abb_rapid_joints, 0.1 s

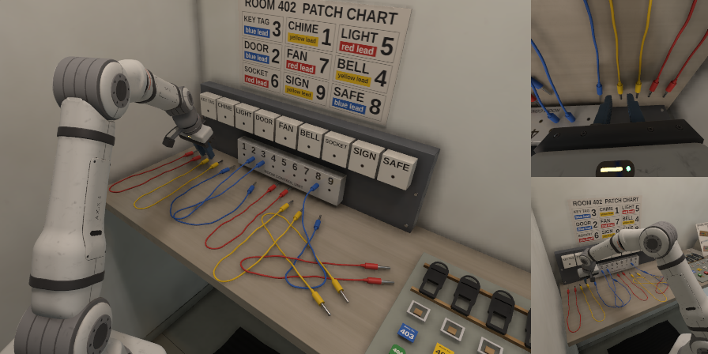R joints -8 28 90 -17 39 38, 712 54 70, 41 -13 -90, 30 95 0, 26. Torso joints 361. Camera -184 -403 608, 81 23 -53, 29 -96 2
MoveAbsJ [-8.4,28.3,90.3,-17.4,39.2,37.5], vmax, fine, tool0;
g_MoveTo 26.2;
Set_torso [360.8];

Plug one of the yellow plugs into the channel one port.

MoveAbsJ [-8.1,29.4,90.4,-16.8,37.9,36.6], vmax, fine, tool0;
